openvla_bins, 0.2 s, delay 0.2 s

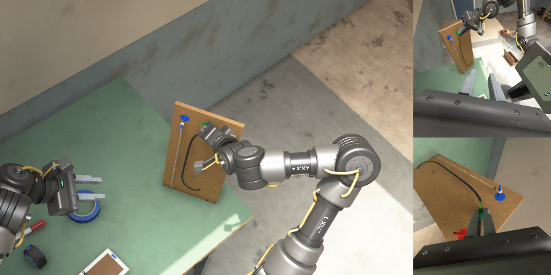R 1 -17 1484, -36 -32 88, -66 -58 -48, 8. L -249 117 1217, 66 9 74, 24 91 -33, 28. Base. Camera 1698, 14 -52 -84

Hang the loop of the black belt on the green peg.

128 127 128 128 128 128 0 128 128 128 128 128 128 65 128 128 128
